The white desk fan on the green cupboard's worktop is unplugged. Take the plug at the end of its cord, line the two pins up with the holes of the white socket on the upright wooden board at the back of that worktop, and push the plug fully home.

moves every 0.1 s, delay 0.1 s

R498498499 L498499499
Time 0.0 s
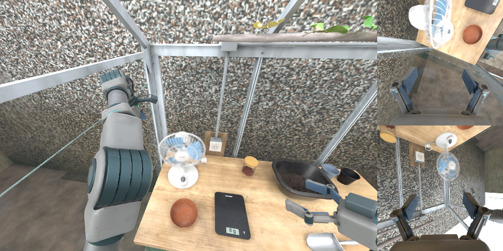C534 R572590300453542578414501448096e637634247 L451584374518596523515520403096e468554289 E513533

B499497503
B498490510
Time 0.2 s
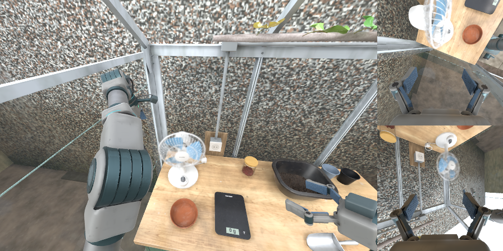C534 R572590300453542578414501448096e637634247 L451584374518596523515520403096e468554289 E513533

B496479520
B494469529
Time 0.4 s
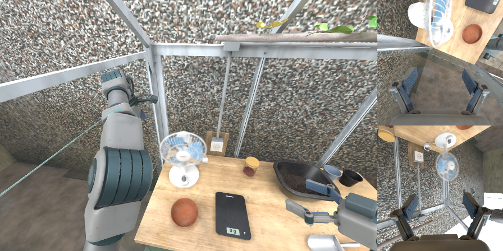C534 R572589300454542578414501448096e639634246 L451585374519596523515520403096e469554289 E513533

B493459538
B492451545
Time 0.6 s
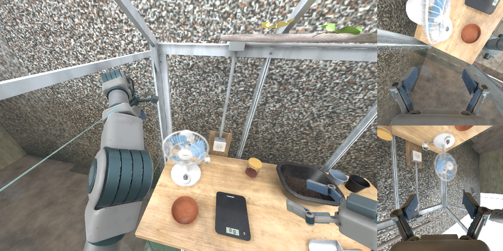C534 R574589300454542578414501448096e642635245 L453585373519596523515520403096e473554288 E513533

B490444552
R506501498 B490440557
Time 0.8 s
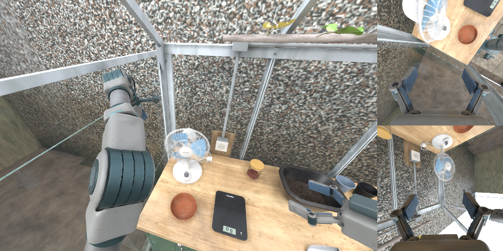C534 R574589300454542578414501449096e639635244 L453584373519596523515520403096e471554290 E513533

B490438561
B490436563
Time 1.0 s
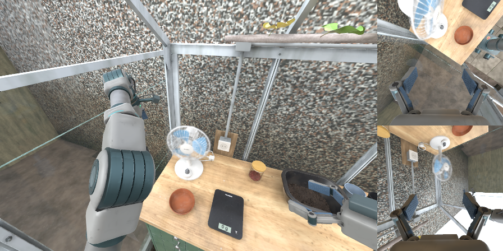C534 R574590300453542578414501448096e636635244 L453584374518596523515521403096e469554291 E513533

B490435563
B490436561
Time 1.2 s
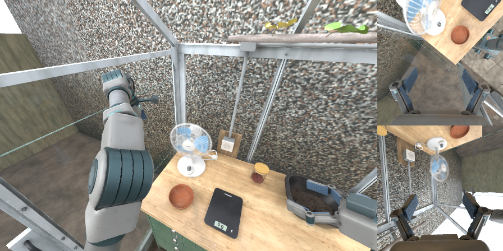C534 R572590300453542578414501448096e635635245 L452584374518596523515520403096e467554292 E513533

B490440558
B491444554
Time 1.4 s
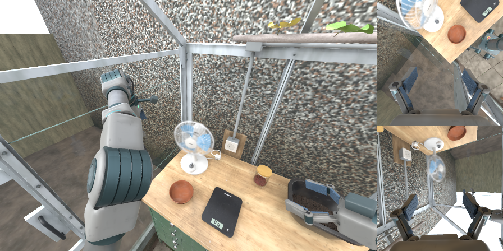C534 R572590300453542578414501448096e637634248 L451584374518596523515520403096e467554290 E513533

B492450548
B492458540
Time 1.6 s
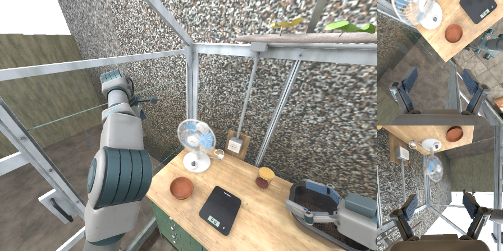C534 R572590301453542578414500448096e634634247 L451584374518596523515521403096e465554292 E513533

B493467532
B495476523
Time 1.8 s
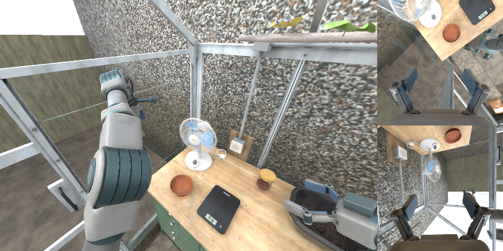C534 R570590301453542578414500448096e634634249 L449584375518596523515521403096e464554291 E513533

B498486513
B499496506
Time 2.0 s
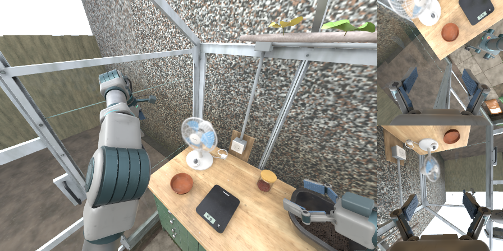C534 R570590301453542578414500448096e633634249 L449584375518596523515521403096e463554291 E513533

B500500510
B500500522
